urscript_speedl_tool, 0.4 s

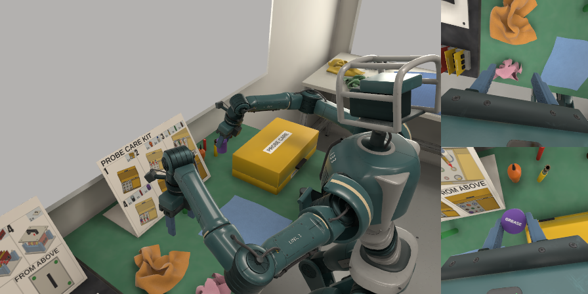R 10 783 1201, -29 93 21, 57 -1 82, 42. L -104 706 685, -1 100 0, 59 1 81, 69. Base. Camera 1753, 0 56 83, 100 0 0

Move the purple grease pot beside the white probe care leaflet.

speedl(in_tool([-0.015, -0.175, -0.001, 0.10, 0.01, -0.33]), a=5) # right
rq_move(162) # right
speedl(in_tool([0.000, 0.000, 0.000, 0.00, 0.00, 0.00]), a=5) # left
rq_move(94) # left
set_base([0.000, 0.000, 0.000])
